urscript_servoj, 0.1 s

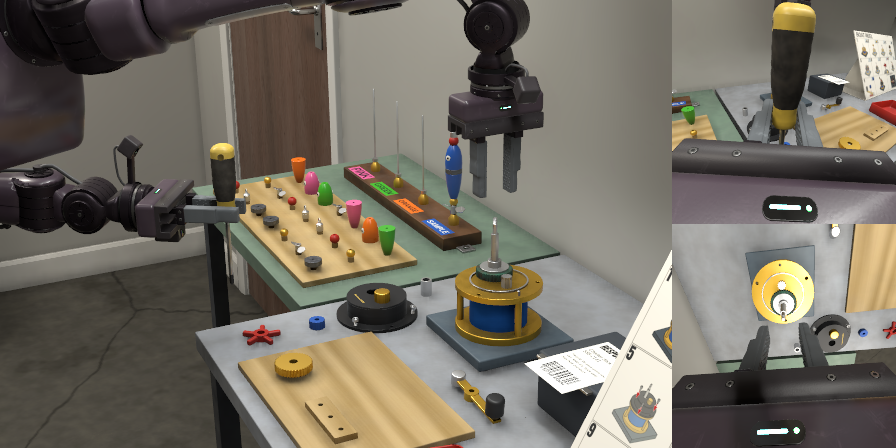R joints 115 62 -122 81 -82 12 43, 501 -447 214, 0 0 -100, -90 44 0, 33. L joints -19 20 -43 114 -14 4 0, 331 -137 162, 50 -87 0, -87 -50 0, 23. Torso joints 779. Base. Camera -629 -1207 693, 69 63 -36, 67 -75 -4
servoj([2.0001, 1.0841, -2.1366, 1.4159, -1.4230, 0.2165, 0.7523]) # right
rq_move(179) # right
servoj([-0.3308, 0.3430, -0.7447, 1.9831, -0.2408, 0.0662, -0.0050]) # left
rq_move(201) # left
set_torso([0.779])
set_base([0.000, 0.000, 0.0000])

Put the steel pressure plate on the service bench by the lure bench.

servoj([1.9505, 1.0887, -2.1383, 1.4162, -1.3736, 0.2007, 0.7588]) # right
rq_move(255) # left
set_base([0.000, 0.000, -0.0001])
